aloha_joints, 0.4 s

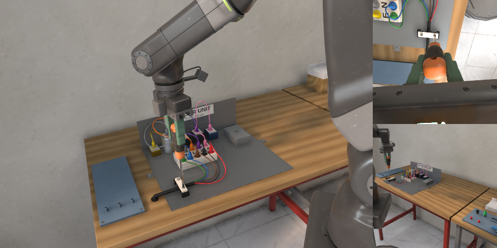R joints -3 27 93 -1 60 125, 500 -43 974, -1 -1 -100, -85 53 0, 31. Torso joints 438. Base. Camera 167 496 1333, 43 -78 -46, -89 -44 -10
[-0.056, 0.476, 1.628, -0.011, 1.045, 2.185, 0.28, 0.438, 0.000, 0.000, 0.000]

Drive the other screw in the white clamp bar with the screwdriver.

[-0.054, 0.468, 1.624, -0.008, 1.056, 2.158, 0.20, 0.438, 0.000, 0.000, 0.000]
